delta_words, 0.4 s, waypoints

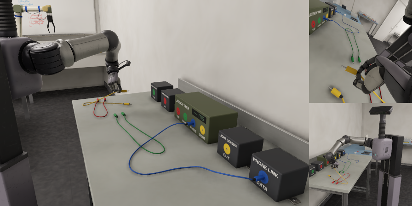R -184 389 1257, 34 94 -7, -20 0 -98, 0, tips 14 30 90, 16 43 91, 6 36 54, -8 35 49. Base. Camera 1292, 0 33 94, 100 1 0

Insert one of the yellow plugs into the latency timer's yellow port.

R up 6 tipaway 0 open 1t502511494i502491494m500500499r500500499 B500500500
